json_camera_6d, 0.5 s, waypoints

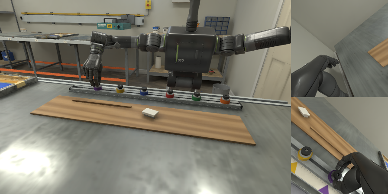R -238 -70 824, -2 91 42, -13 41 -90, 27, tips 15 25 124, 24 67 125, 7 67 125, -10 40 66, -21 39 59. L 561 -232 533, -2 91 42, 20 -41 89, 96, tips 15 12 123, 21 -106 124, 4 -106 125, -13 -107 122, -28 -104 102. Base. Camera 337, 2 -91 -42
{"right": {"position": [-0.238, -0.070, 0.824], "rotation": [0.991, 0.072, -0.110, -0.130, 0.411, -0.902], "gripper": 0.027, "thumb": [0.015, 0.025, 0.124], "index": [0.024, 0.067, 0.125], "middle": [0.007, 0.067, 0.125], "ring": [-0.010, 0.040, 0.066], "little": [-0.021, 0.039, 0.059]}, "left": {"position": [0.561, -0.232, 0.533], "rotation": [-0.979, -0.106, 0.173, 0.202, -0.411, 0.889], "gripper": 0.096, "thumb": [0.015, 0.012, 0.123], "index": [0.021, -0.106, 0.124], "middle": [0.004, -0.106, 0.125], "ring": [-0.013, -0.107, 0.122], "little": [-0.028, -0.104, 0.102]}, "base": [0.000, 0.000, 0.000]}

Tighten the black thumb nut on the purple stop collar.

{"right": {"position": [-0.239, -0.070, 0.824], "rotation": [0.941, 0.158, -0.299, -0.338, 0.391, -0.856], "gripper": 0.007, "thumb": [0.015, 0.031, 0.124], "index": [0.024, 0.063, 0.125], "middle": [0.007, 0.062, 0.126], "ring": [-0.010, 0.040, 0.066], "little": [-0.021, 0.040, 0.058]}, "left": {"position": [0.562, -0.232, 0.533], "rotation": [-0.979, -0.107, 0.172, 0.201, -0.411, 0.889], "gripper": 0.096, "thumb": [0.015, 0.012, 0.123], "index": [0.021, -0.106, 0.124], "middle": [0.004, -0.106, 0.125], "ring": [-0.013, -0.107, 0.122], "little": [-0.028, -0.104, 0.102]}, "base": [0.000, 0.000, 0.000]}
